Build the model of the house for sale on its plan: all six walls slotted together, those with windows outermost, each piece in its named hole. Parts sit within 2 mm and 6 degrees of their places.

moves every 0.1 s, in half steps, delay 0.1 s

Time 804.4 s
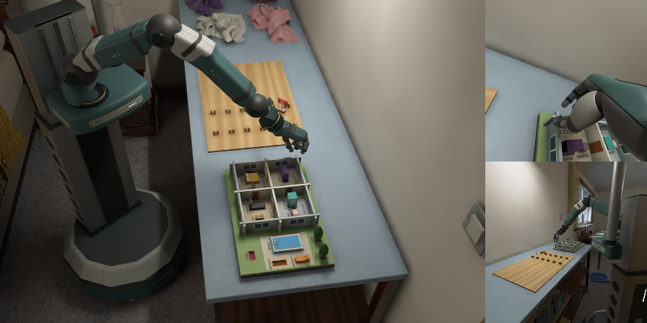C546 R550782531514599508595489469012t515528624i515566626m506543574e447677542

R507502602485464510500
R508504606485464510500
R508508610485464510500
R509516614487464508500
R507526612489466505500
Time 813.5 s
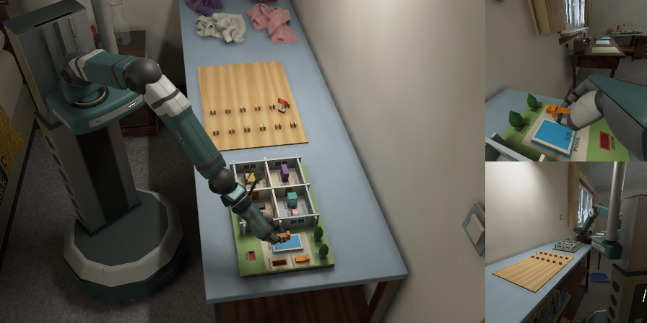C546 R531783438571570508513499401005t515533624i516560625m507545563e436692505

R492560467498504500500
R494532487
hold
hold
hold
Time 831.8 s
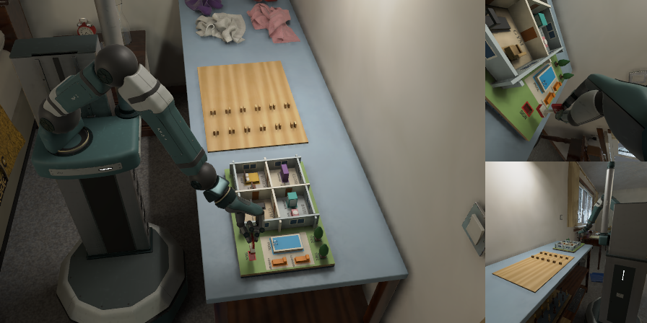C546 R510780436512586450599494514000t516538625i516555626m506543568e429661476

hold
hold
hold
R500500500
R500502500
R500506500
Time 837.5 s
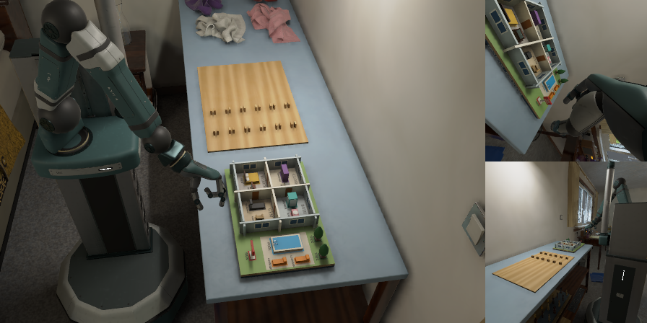C546 R481758451514585449598494517027t515518625i515576626m506543574e401640489

hold
hold
hold
hold
hold
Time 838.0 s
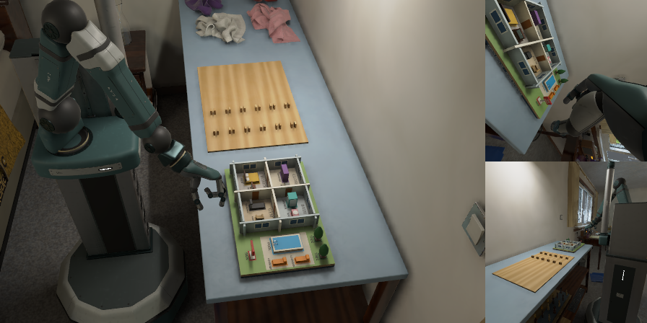C546 R481758451514585449598494517027t515518625i515576626m506543574e401640489

done
